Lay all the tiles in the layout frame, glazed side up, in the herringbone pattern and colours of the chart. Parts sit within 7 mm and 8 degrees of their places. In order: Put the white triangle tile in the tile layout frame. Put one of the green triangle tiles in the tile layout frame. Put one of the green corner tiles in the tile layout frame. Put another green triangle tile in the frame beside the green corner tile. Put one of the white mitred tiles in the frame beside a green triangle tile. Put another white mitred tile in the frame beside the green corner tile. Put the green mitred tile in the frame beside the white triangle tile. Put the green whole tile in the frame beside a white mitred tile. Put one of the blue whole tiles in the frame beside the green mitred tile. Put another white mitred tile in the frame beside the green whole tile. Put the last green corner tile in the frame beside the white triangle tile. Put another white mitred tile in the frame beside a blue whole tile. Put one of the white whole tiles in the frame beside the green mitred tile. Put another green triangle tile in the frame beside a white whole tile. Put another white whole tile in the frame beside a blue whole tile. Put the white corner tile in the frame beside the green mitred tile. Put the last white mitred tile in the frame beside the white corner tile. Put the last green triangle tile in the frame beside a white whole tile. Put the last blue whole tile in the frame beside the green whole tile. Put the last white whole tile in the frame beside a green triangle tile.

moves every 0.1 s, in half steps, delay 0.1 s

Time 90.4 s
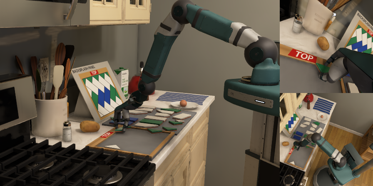C512 R482627667492599492427500568017t516525624i515569625m506545566e542496632

Ri500503500
hold
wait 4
R500490500t500488500i500513500m500499503
R502480500t500486500i500518500m500499505
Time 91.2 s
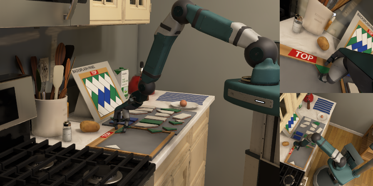C512 R482627667492599492427500568021t515523624i515572625m506545566e542496632

R505478505500502500500i500512500m500500505
R511480518500506500500t500494500i500503500m500500504
R531484547498516502500i500498500m500500503
R551486575497524504500
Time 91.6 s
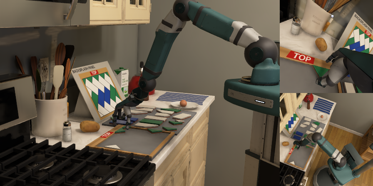C512 R483623668492599492428500569041t515509624i515587625m506544572e544493632

R567492593497530506500
R572496602497532506500m500500501
R571500604497532506500
R573502606497532506500
